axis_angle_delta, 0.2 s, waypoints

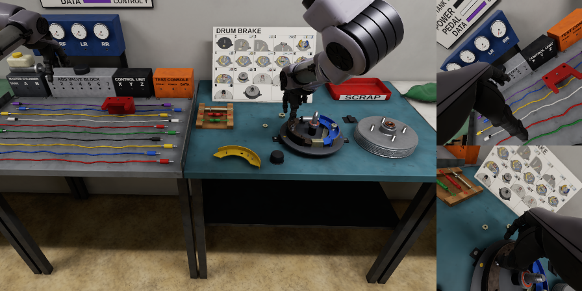R 250 -452 103, -1 1 -100, 100 8 -1, 22, tips 15 19 124, 22 68 126, 5 44 74, -11 40 66, -27 38 59. L 335 328 220, 0 0 -100, -100 0 0, 96, tips 15 12 123, 26 -105 124, 5 -106 125, -16 -106 122, -40 -102 103. Base. Camera -588 -223 635, 78 1 -63, 1 -100 -1

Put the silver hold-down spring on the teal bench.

right position: -1.4 -1.3 0.1; rotation: -0.02 -0.03 -1.00 15.0; gripper: 1.3; thumb: 0.0 0.8 0.0; index: 0.0 -0.5 0.0; middle: 0.0 0.0 -0.1; ring: 0.0 0.0 0.0; little: 0.0 0.0 0.0
left position: 0.0 0.0 0.0
base: 0.0 0.0 0.0
